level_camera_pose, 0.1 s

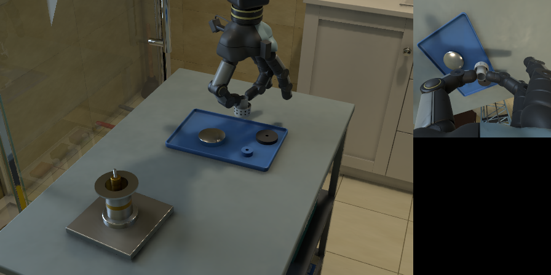R 75 540 926, 0 100 1, 80 -1 60, 16, tips 0 -22 158, 30 96 175, 0 17 160, -30 97 175. Camera 1462, 0 57 82, 100 0 0
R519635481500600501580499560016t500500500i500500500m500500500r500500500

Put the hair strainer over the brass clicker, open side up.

R518633481500600501579499561001t500504498i500499500m500493496r500499501
